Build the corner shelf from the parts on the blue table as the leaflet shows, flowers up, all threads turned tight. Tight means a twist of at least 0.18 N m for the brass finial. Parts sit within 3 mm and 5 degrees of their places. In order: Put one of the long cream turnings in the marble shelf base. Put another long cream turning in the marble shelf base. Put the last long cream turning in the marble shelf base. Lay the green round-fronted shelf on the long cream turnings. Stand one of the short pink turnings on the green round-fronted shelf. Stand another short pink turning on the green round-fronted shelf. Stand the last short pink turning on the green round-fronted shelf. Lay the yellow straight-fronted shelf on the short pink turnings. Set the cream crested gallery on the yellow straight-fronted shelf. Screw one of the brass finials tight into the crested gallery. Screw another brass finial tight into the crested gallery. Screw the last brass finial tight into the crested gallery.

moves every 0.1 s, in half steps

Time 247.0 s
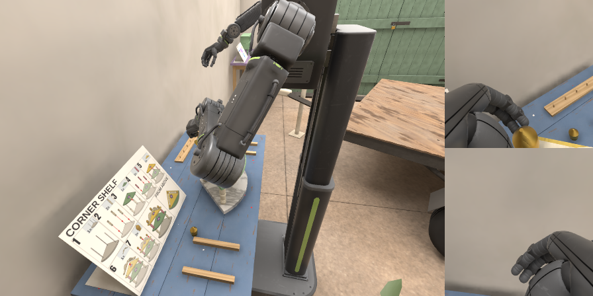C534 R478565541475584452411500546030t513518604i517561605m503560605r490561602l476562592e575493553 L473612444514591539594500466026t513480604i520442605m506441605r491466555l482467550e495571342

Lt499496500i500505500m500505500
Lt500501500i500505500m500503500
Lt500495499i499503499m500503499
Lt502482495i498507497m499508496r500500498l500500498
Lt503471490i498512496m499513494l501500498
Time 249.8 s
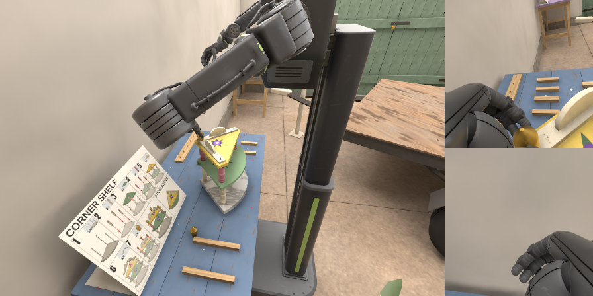C534 R478566541475584452411500546030t513518604i517561605m503560605r490561602l476562592e575492553 L472613444539591514532500405020t517478605i521445605m505446604r492464547l482465543e471547346

hold
hold
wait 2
Lt494469486m500511495
L504498499500500500500
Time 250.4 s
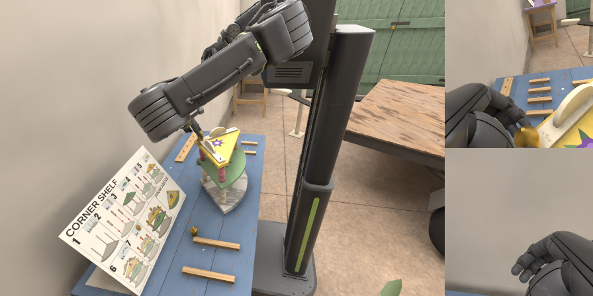C534 R478565541475584452411500546030t513518604i517561605m503560605r490561602l476562592e575492553 L472613444540591511526501403020t516478605i521445605m505446605r492464547l482465543e469545349

hold
hold
hold
L501498497500500500500t494470486m500511496
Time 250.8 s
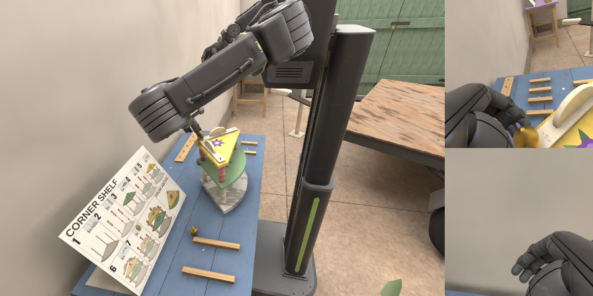C534 R478565541475584452411500546030t513518604i517561605m503560605r490561602l476562592e575492553 L472613444540591512526501404020t515478605i521445605m505446604r492464547l482465543e469545349

hold
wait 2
Lt497471488i497515494
Lt497486496i498507498m501506498
Lt501500500i500500501m500501500
